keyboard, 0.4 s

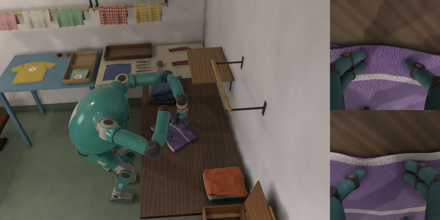R -61 1369 1261, -1 100 1, -62 -1 79, 64, tips 0 -42 145, 12 40 146, -12 40 146. L 52 1368 1352, -1 100 1, 61 1 -79, 65, tips 0 41 145, 12 -40 147, -12 -41 147. Base. Camera 2170, -3 67 74, 100 5 0

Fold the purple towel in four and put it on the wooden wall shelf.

R> x15 thumb 0 6 1 index 0 -8 0 middle 0 -9 0 L> f1 x24 thumb 0 -7 0 index 0 7 0 middle 0 7 0
